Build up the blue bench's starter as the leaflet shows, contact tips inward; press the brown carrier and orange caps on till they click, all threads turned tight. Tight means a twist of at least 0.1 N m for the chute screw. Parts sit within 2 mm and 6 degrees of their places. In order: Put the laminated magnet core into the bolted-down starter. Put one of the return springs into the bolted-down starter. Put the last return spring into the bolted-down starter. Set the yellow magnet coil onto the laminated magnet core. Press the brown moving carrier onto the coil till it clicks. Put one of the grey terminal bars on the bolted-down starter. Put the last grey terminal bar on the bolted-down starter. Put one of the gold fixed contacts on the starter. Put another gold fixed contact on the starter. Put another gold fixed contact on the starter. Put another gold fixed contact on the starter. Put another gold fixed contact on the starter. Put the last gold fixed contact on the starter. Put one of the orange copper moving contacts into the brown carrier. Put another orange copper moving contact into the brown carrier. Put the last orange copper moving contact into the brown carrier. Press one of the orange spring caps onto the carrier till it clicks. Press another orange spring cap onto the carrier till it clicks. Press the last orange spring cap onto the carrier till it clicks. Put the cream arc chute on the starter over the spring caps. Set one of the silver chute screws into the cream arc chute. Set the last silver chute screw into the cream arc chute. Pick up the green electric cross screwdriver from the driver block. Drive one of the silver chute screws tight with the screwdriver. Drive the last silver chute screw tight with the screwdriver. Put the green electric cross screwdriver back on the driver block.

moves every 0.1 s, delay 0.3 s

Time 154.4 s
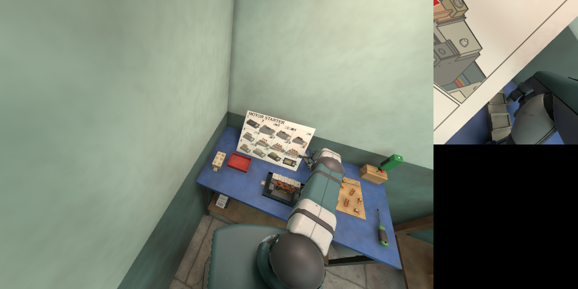C551 R658734403512599495549498587044t514507624i515587625m506543574e598626325

R499501500498492494500
R499501500499497498500
hold
Rt500499500
R500498500t500501500i500497500
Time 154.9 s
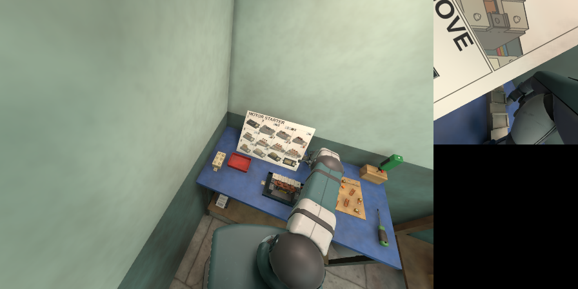C551 R659734403530595493528498596044t515507625i515587625m506543574e598625326

R499483500t500505500i500493500m500500497
R499469501t501509500i501489500
R499475501t500498499i500503500m500500501
R500491500m500500502
hold
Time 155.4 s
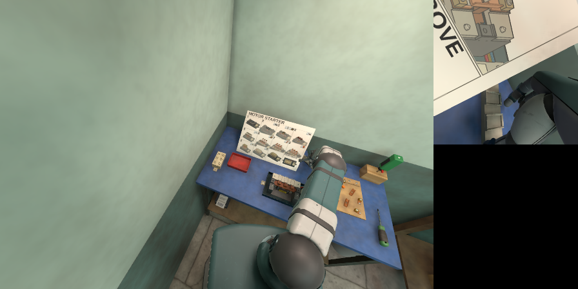C551 R659729403530595493528498596039t515510625i515583625m506544573e598622326

Rt500497500
hold
hold
hold
R500499500
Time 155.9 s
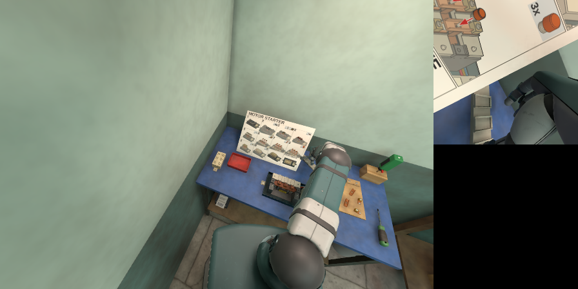C551 R659725403530595493528499596044t515506624i515587625m506543574e598616326

R500499500
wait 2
Ri500501500
Rt500496501i500506501
Rt500490500i500512500
Rt500485499i501515498
Rt500487498i501511498
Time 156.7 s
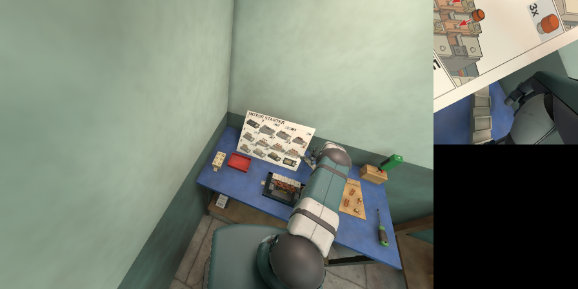C551 R659725403530595493528499596045t515506624i515587625m506543574e598615326

hold
Rt500496499i500502499
hold
hold
R502502498502506504500t500511502i500494501
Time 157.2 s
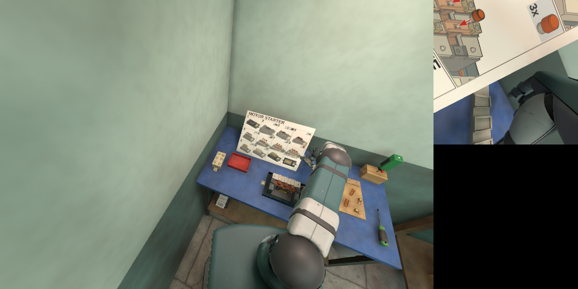C551 R659725403530595493528499596070t515490623i516605624m506543574e598615326

R504504496504512508500t500517500i500489500
R505505495505514509500t500515499
R505505495505514509500t500510494i500495498
R504505495505514509500t500510487i499492487
R504505494505514509500t501510488i500489487
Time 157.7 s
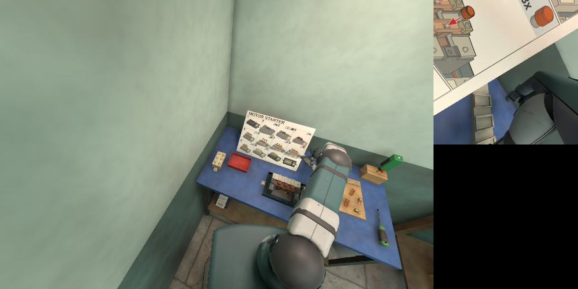C551 R659726402523597493537498593057t515497625i516595627m506543574e599616326

R505506494505514509500t500510499i500491497m500500499
R505506494505514509500t500500499i500500496m500500501
R504505494505514508500t498500495i500499492
R504505495505513508500t500499492i501500491m500500501
R503503496503509505500
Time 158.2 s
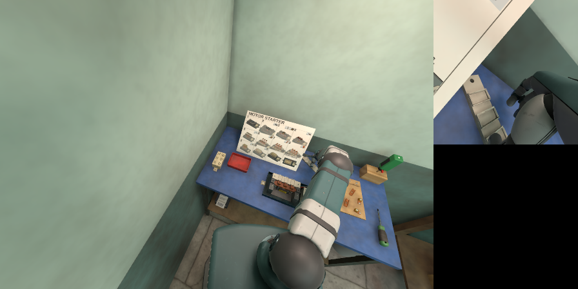C551 R661729400505600499560498580031t516515613i515579615m506544574e601619324

R501501498i500500499
hold
hold
R500509500500499499500
R499516500499498499500
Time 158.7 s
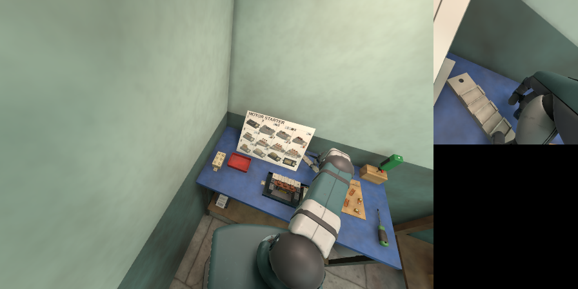C551 R662731398494600506574500567031t516516608i516579608m506543575e602621323

R499515500
R500510501
R500509500
R500507500
R500505500
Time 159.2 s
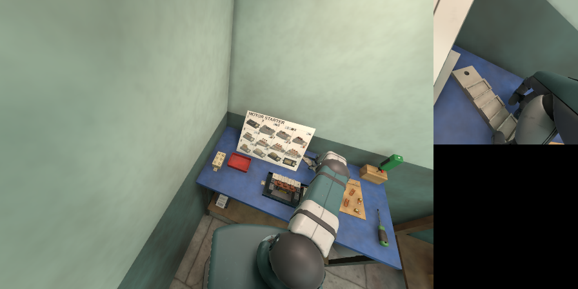C551 R662737398495600505573500568031t516516607i516579608m506543575e602626322

R500501500
hold
hold
Rt501503499i501495500
Rt501504499
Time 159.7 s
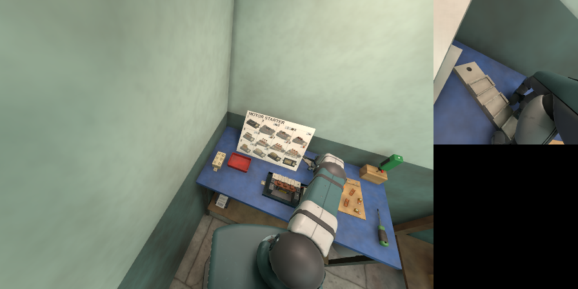C551 R662739398495600505573500568031t516516607i516579608m506543575e601630322

Rt501505499i501495500
Rt500505500i500495500
Rt500499500i500498500
Rt500504499i501495498m500500498
Rt501510497i502489496m500500497
Rt501516496i503486494m500500497
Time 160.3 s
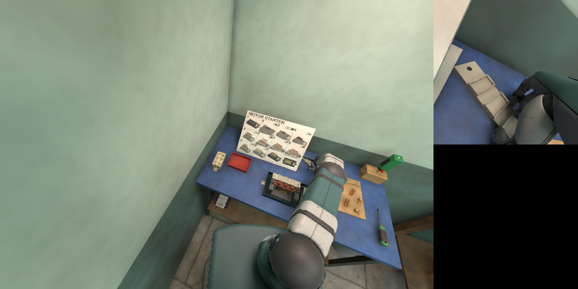C551 R662739398495600505573500568024t517520606i517573608m506543575e601630322

Rm500500497
Rt501516495i503484494m500500497
Ri502484494m500500497
Rt501516495m500500497
Rm500500497
R500497499
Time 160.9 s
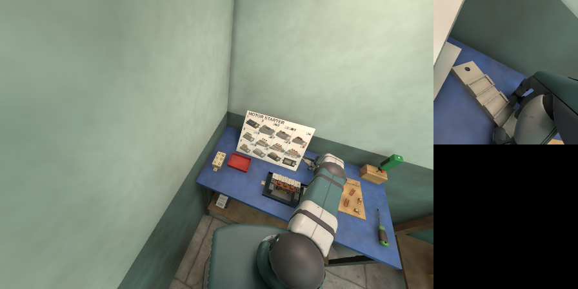C551 R662739398495600505573500568022t517521607i518572607m506544570e601630322

R502481493500501500500m500500497
R505464484500502500500
R508468468500504500500
R511483455500506500500t502517494i503485494m500501498
R511493450500507500500
